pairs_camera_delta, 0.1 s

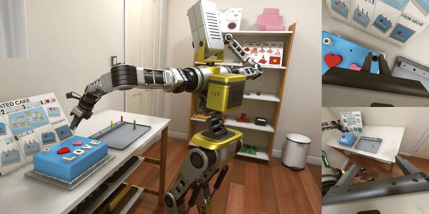R 283 -334 1459, -79 61 1, -15 -21 97, 110. L -422 92 1048, -54 78 31, 20 -24 95, 20. Base. Camera 527, 4 -97 -26

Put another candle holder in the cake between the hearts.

R: position x=+0 y=+0 z=+0 | L: position x=-15 y=+11 z=-48 rotation rx=+0.1 ry=-1.4 rz=-0.4 grip=-20 | base forward=+0 left=+0 turn_left=+0.0
